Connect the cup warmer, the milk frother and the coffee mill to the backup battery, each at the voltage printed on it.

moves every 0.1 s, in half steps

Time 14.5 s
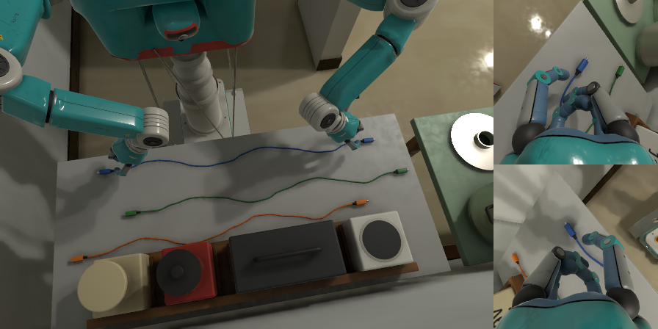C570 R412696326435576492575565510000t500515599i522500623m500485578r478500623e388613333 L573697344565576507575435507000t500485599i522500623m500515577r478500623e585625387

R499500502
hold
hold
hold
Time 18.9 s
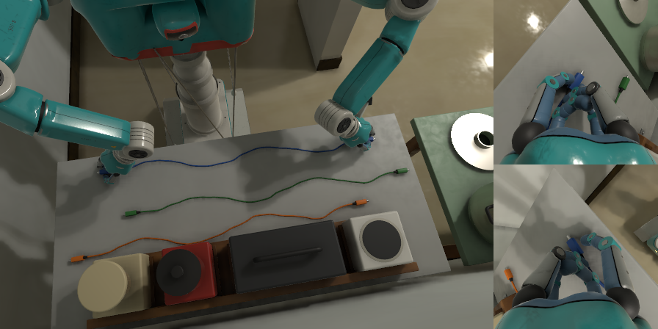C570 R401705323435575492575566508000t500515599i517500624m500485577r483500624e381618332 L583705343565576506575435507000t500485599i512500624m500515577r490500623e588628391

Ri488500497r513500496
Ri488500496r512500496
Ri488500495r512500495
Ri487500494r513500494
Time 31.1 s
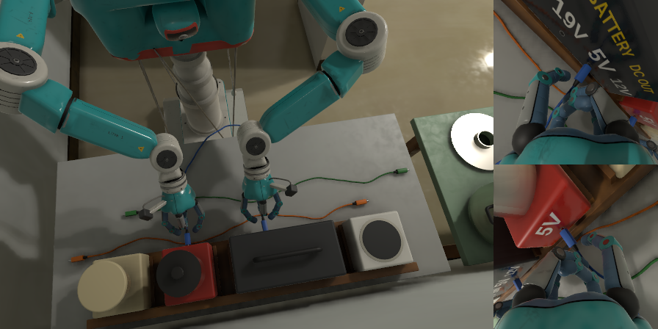C570 R461694280511575435489566574000t500515599i520500623m500485576r480500623e397614334 L506693288510575435513434426000t500485598i520500623m500515576r480500624e557626361

L499496502
R499496502
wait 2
Li492500501r508500501
hold
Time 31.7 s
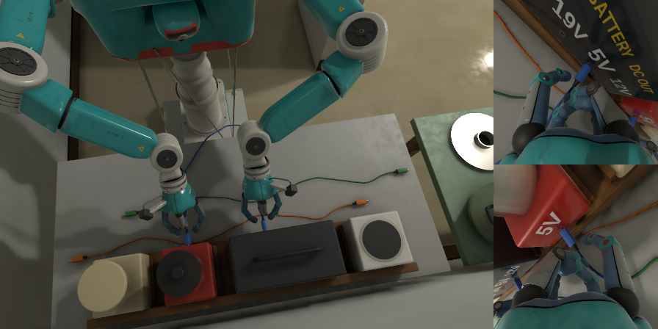C570 R461694280511575435488566574000t500515599i520500623m500485576r480500623e397614334 L506693288510575435513434426000t500485599i517500624m500515576r482500625e557626361

Li492500500r509500500
Li490500498r511500497
hold
hold
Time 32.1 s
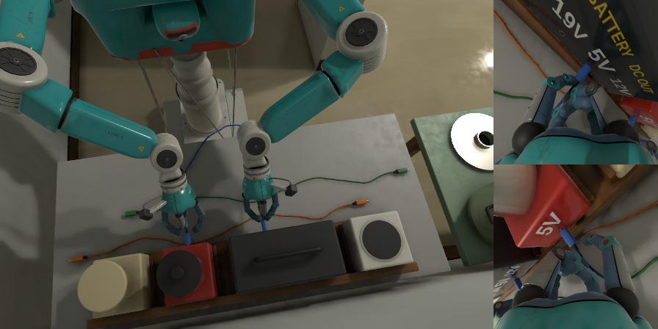C570 R461694280511575435488566574000t500515599i520500623m500485576r480500623e397614334 L506693288510575435513434426000t500485598i509500623m500515576r492500623e557626361

Li494500498r505500498
Li491500496r508500497
Li488500495r511500495
Li486500493r513500494
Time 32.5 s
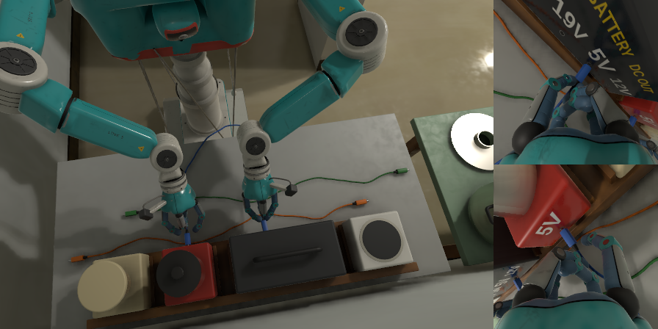C570 R461694280511575435489566574000t500515598i520500623m500485576r480500623e397614334 L506693288510575435513434426000t500485599i508500624m500515576r492500624e557626361

Li484500491r515500491
Lr516500490
Ri492500500r508500500
hold
Ri492500500r508500500
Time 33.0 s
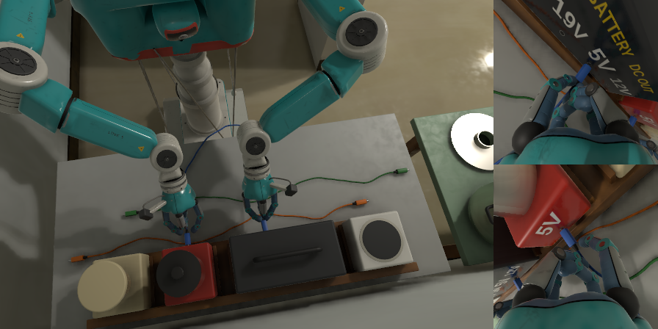C570 R461694280511575435489566574000t500515599i514500624m500485576r486500624e397614334 L506693288510575435513434426000t500485598i507500624m500515577r492500624e557626361

Ri490500499r509500499
Ri492500499r508500499
hold
Ri495500498r505500498
Ri492500496r508500496
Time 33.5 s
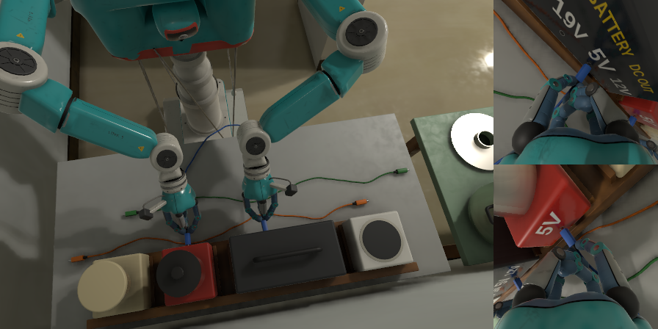C570 R461694280511575435488566574000t500515598i508500624m500485576r492500624e397614334 L506693288510575435513434426000t500485599i507500624m500515576r493500624e557626361

Ri490500493r511500494
Ri489500493r513500493
Ri487500492r515500491
Ri485500491r516500490
hold
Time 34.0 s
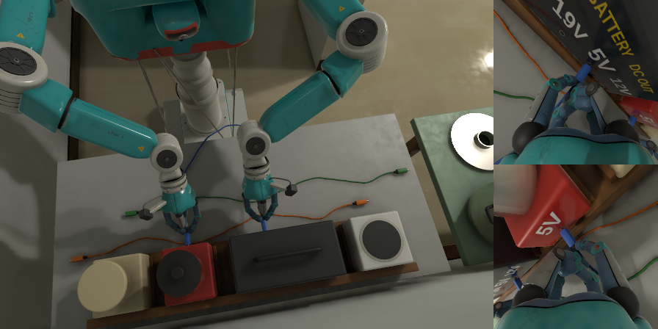C570 R461694280511575435488566574000t500515599i508500623m500485576r493500623e397614334 L506693288510575435513434426000t500485598i507500624m500515576r493500624e557626361

hold
R501496496 L501496496
R501496490 L503496490
R502494486 L502494484
R501492480t500508486i495500498r504500498 L503494480
